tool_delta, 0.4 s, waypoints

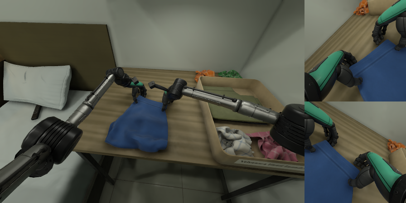R 64 475 462, -19 98 -2, 18 5 98, 53, tips 15 13 125, 21 81 125, 4 81 125, -13 80 121, -28 82 109. L -71 476 518, 12 98 -15, -58 -5 -81, 53, tips 15 -13 124, 21 -81 125, 4 -80 125, -13 -80 122, -28 -82 109. Base. Head 0 35. Camera 1274, 0 70 72, 100 0 0

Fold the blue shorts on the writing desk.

R499499503501500500495t500501500i500498500m500498500r500499500l500500500 L499500503499500500483t501488499i500507500m500505500r500508500l501507500 B500500500
